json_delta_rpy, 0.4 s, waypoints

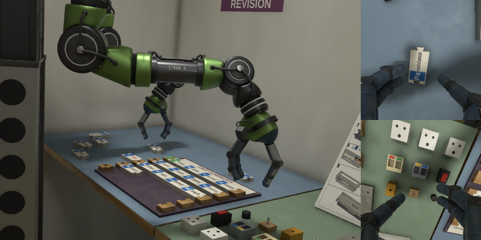R 430 -311 134, -1 0 -100, -68 73 1, 52, tips 0 -35 146, 12 34 147, -12 34 147. L 322 388 56, 5 1 -100, -99 -11 -5, 52, tips 0 35 146, 12 -34 146, -12 -34 146. Base. Camera 35 -1211 449, 23 95 -20, 97 -22 7

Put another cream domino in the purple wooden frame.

{"right": {"position": {"x": -0.4, "y": 0.3, "z": 0.2}, "thumb": {"thumb_x": 0.0, "thumb_y": 0.1, "thumb_z": 0.0}, "index": {"index_x": 0.0, "index_y": 0.3, "index_z": 0.0}, "middle": {"middle_x": 0.0, "middle_y": 0.5, "middle_z": 0.1}}, "left": {"position": {"x": 7.2, "y": 15.4, "z": -8.2}, "rotation": {"roll": -0.9, "pitch": 2.7, "yaw": -1.0}, "thumb": {"thumb_x": 0.0, "thumb_y": -0.7, "thumb_z": -0.5}, "index": {"index_x": 0.0, "index_y": -0.7, "index_z": 0.0}, "middle": {"middle_x": 0.0, "middle_y": -0.8, "middle_z": 0.0}}}
